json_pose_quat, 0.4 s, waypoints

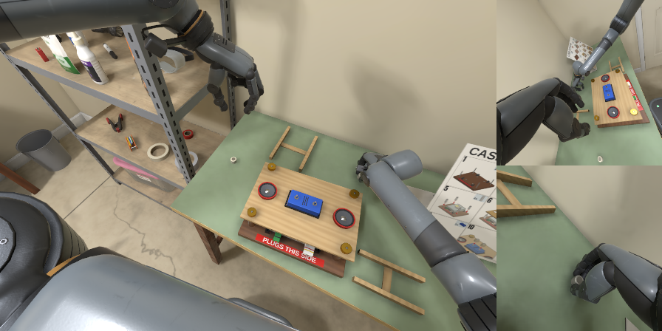R 678 -206 837, -1 -1 -100, 99 13 -1, 14, tips 16 32 123, 25 62 124, 6 62 125, -13 40 62. L 470 178 1197, -1 0 -100, -34 94 0, 32, tips 17 -22 123, 26 -71 125, 6 -71 125, -13 -40 66. Base. Camera 120 25 1493, 56 20 -80, 34 -94 0
{"right": {"position": [0.678, -0.206, 0.837], "rotation": [0.001, -0.660, -0.751, 0.007], "gripper": 0.014, "thumb": [0.016, 0.032, 0.123], "index": [0.025, 0.062, 0.124], "middle": [0.006, 0.062, 0.125], "ring": [-0.013, 0.040, 0.062]}, "left": {"position": [0.470, 0.178, 1.197], "rotation": [0.002, 0.172, -0.985, -0.001], "gripper": 0.032, "thumb": [0.017, -0.022, 0.123], "index": [0.026, -0.071, 0.125], "middle": [0.006, -0.071, 0.125], "ring": [-0.013, -0.040, 0.066]}, "base": [0.000, 0.000, 0.000]}

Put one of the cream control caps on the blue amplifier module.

{"right": {"position": [0.659, -0.181, 0.886], "rotation": [0.001, -0.606, -0.796, 0.008], "gripper": 0.000, "thumb": [0.018, 0.044, 0.119], "index": [0.025, 0.056, 0.122], "middle": [0.006, 0.056, 0.122], "ring": [-0.013, 0.040, 0.059]}, "left": {"middle": [0.006, -0.071, 0.124]}}
